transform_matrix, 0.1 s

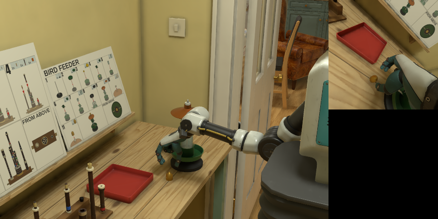R 586 -283 838, 0 0 -100, 100 7 0, 44, tips 15 17 124, 24 76 125, 6 76 125, -10 40 66, -21 39 60. Base. Camera -52 1034 1623, 42 -83 -36, -89 -45 0
matrix: -0.067 0.998 0.000 0.586 0.998 0.067 -0.003 -0.283 -0.003 0.000 -1.000 0.838; gripper: 0.044; thumb: 0.015 0.017 0.124; index: 0.024 0.076 0.125; middle: 0.006 0.076 0.125; ring: -0.010 0.040 0.066; little: -0.021 0.039 0.060
base: 0.000 0.000 0.000

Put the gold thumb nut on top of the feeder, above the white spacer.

matrix: -0.067 0.998 0.001 0.587 0.998 0.067 -0.003 -0.283 -0.003 0.000 -1.000 0.834; thumb: 0.015 0.018 0.124; ring: -0.010 0.040 0.065; little: -0.021 0.039 0.059
